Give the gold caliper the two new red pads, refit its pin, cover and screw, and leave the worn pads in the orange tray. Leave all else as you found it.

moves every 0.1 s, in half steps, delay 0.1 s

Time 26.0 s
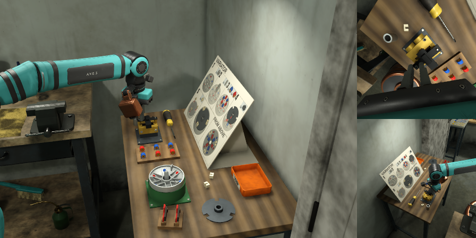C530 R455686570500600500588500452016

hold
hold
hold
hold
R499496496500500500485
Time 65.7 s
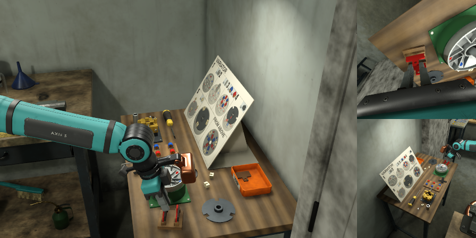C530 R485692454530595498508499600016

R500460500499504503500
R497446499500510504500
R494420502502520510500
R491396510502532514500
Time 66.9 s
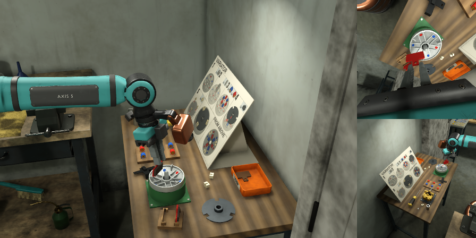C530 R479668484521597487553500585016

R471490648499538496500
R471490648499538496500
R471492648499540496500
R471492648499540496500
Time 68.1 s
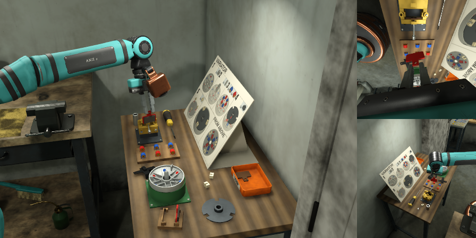C530 R466665553512595470593500536016

R476512613497532499500
R483532580498524501500
R487550544
R495562519
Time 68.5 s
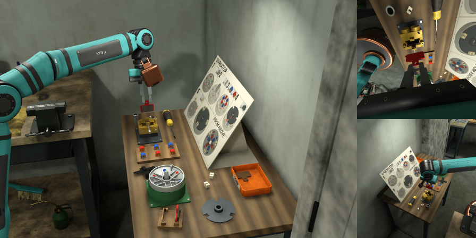C530 R463667571507594466598500520016

R496562506
R497554499
R497536499
hold
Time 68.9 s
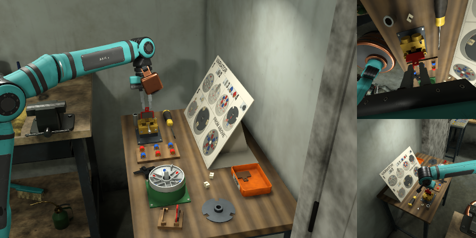C530 R463677572506594466598500519016

hold
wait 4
R499496496
R498496494
hold
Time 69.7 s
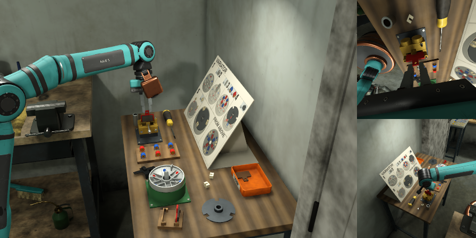C530 R463679572506594466598500519016

hold
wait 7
R497498499
R497502497499500498500
R497506497
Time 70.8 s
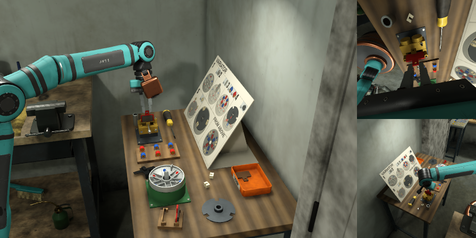C530 R463679572506594466598500519016

R497510497
R499510496
R499512498
R497512499
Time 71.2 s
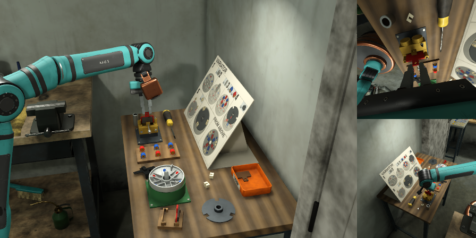C530 R463681572507594466598500519016

R498512501
R497512499
R497512499
R497512499
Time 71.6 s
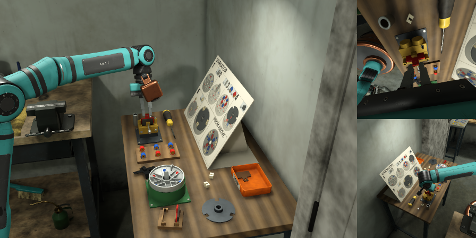C530 R463683572507594466598500519016

R497512499
R497512499
R499512498
R499510498
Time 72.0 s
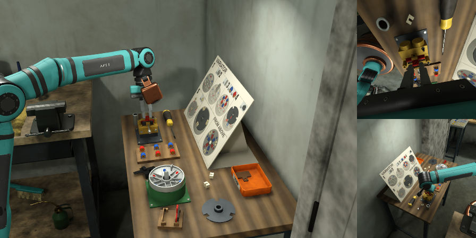C530 R462686572507594466598500519016

R499512498
R497510499
R497510499
hold
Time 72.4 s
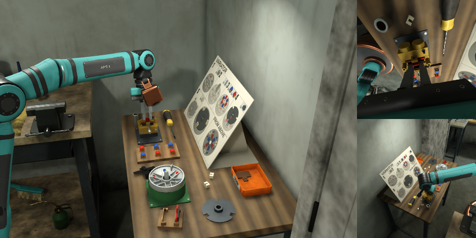C530 R463688572507594466598500519016

hold
hold
R499498496502500499510
R499498496502500499507
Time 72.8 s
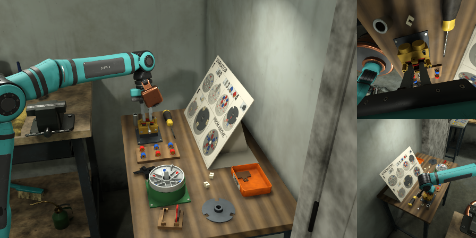C530 R463688572507594466598500519017

hold
R497498499500500500500
hold
hold
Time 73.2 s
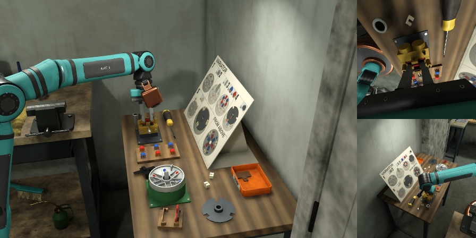C530 R463689572507594466598500519023

hold
hold
R499498496512500502500
R500500494523500504500
R499500492535500505500
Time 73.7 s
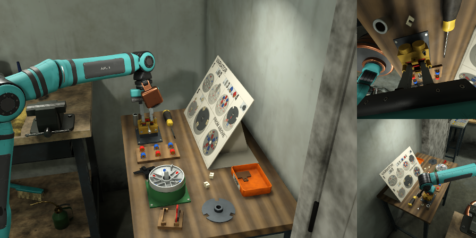C530 R463689572506595470598500519023

R499500492542500507500
R499502492542500507500
R500502494540500508500
R500500494530500505500
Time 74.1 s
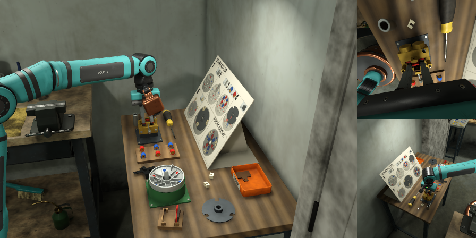C530 R463690571502600491598500519023

R499500496519500503500
hold
R497498497504500500500
hold
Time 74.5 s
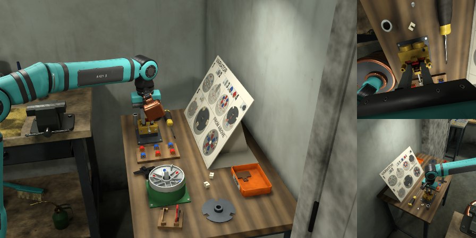C530 R463690571501600500598500519023

R497496497502500499478
R497496499500500500500
hold
hold
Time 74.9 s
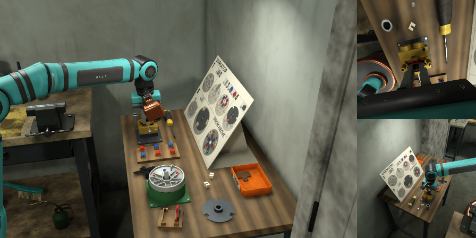C530 R463690570501600500598499519016

hold
hold
R499484498
R499472498
R497456499
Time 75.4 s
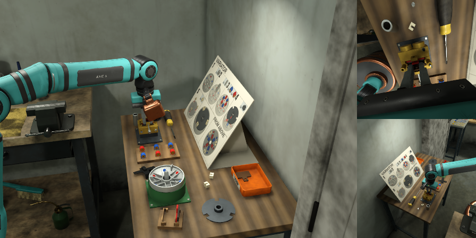C530 R463689571500600500598500519016

R497444499
R497426499
R499414496
R504400490
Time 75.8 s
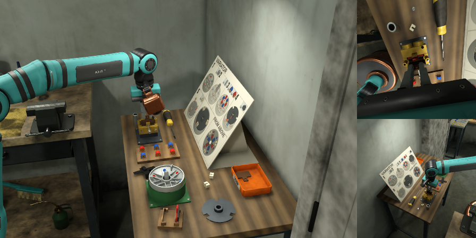C530 R463680571501600500598499519016

R515398479498498501500
R539428452496494501500
R564460423494490502500
R584490399492488501500
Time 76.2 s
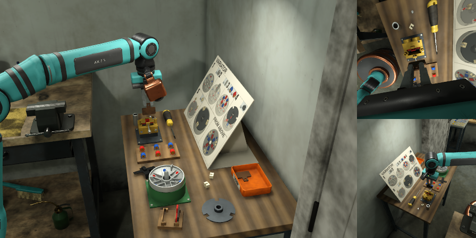C530 R467667565500600499598500521016

R593504389492486501500
R594508387491484499500
R594510385489484500500
R596512384487478501500
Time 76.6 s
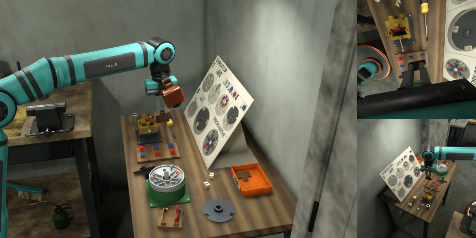C530 R482668548499600494596502529016

R597512381483474500500
R597510381478464500500
R596510379473458498500
R598510379468448496500
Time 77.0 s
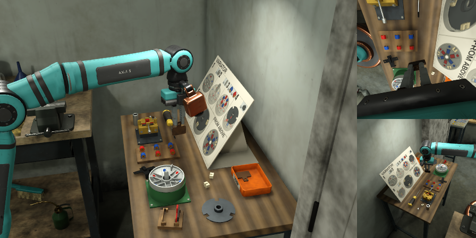C530 R498671530500599484589507544016

R600508380466440490500
R606508384464432486500
R613508390468426480500
R621508399475422476500
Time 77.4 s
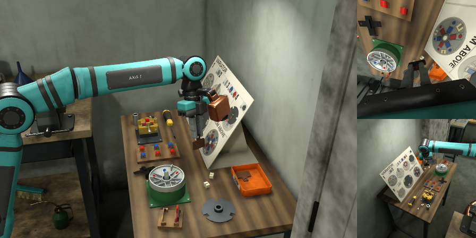C530 R514672512514594470570512570016

R628508410482418471500
R631508424492414469500
R631508434500412468500
R629508446507410469500
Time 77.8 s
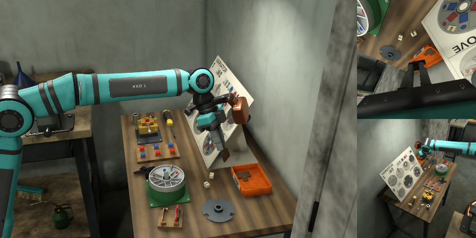C530 R535675499540589476535510593016

R625510452512412471500
R611526460514420475500
R594546466513434480500
R562556477509456485500
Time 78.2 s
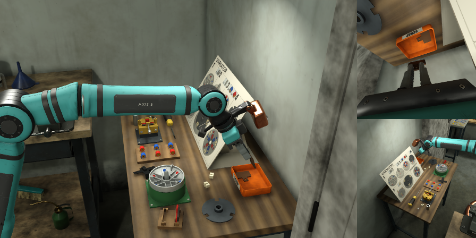C530 R553678493555583503492502600016

R533556487507476491500
R511536496
R501518497501496497500
hold
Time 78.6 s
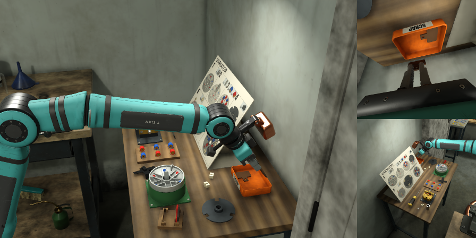C530 R557686491558581511482500598016

R497500499
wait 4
R498496501
hold
hold
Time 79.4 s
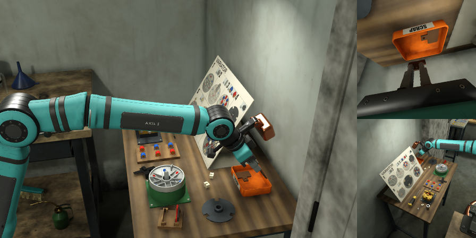C530 R557686491558581511481500598016

R498514501500500500507
R498530501
R497550499
R497558499
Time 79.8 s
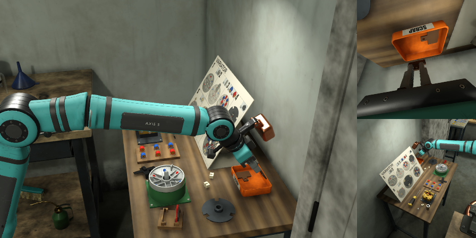C530 R557689491558581511481500598016

R495552498
R490540497
R484530498
R479526496
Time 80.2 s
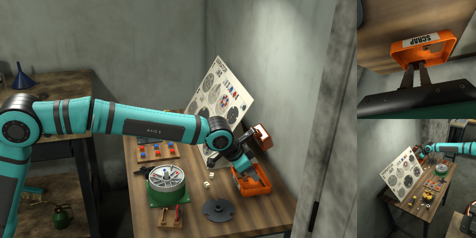C530 R557697491558581511481500598016

R479526496
R481528495
R488522496
R490516497500500500510
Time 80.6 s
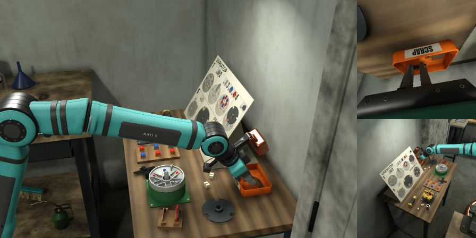C530 R554701491558580511481500598016

hold
hold
hold
hold
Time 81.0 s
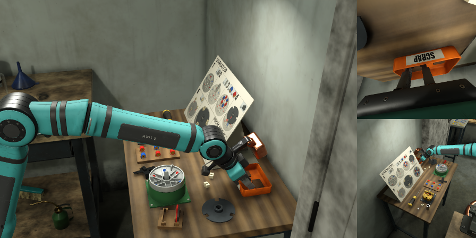C530 R553703491558580511481500598026

hold
R497480499
R495458498
R492420497
R485390495501500502524
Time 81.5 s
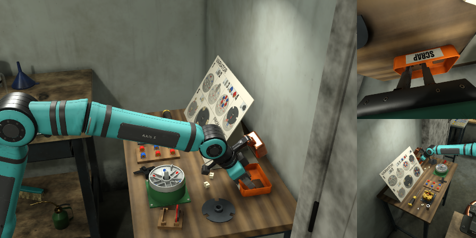C530 R553700491558580511481500598026

R464378480500504504500
R438390463499508509500
R407424440497512514500
R385454428497514519500
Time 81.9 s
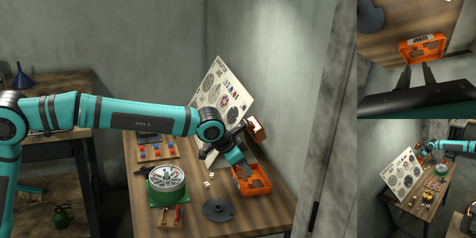C530 R547683487556582510483500599050

R373480420497516520500
R367492416498518522500
R366496414498518522500
R364496415498518522500
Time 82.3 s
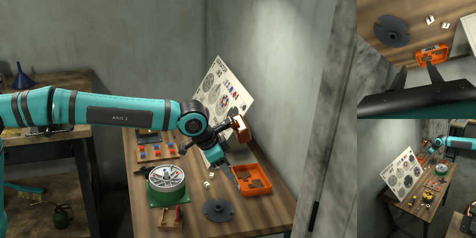C530 R528679475548588504492500600050

R364498415498518522500
R365498416498518522500
R371502420500518522500
R385508430499516520500
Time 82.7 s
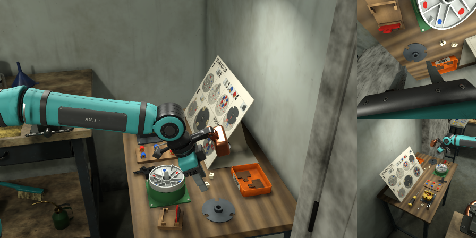C530 R507679462538592500502500600050

R417520449500512515500
R451532470
R478530487
R491518495
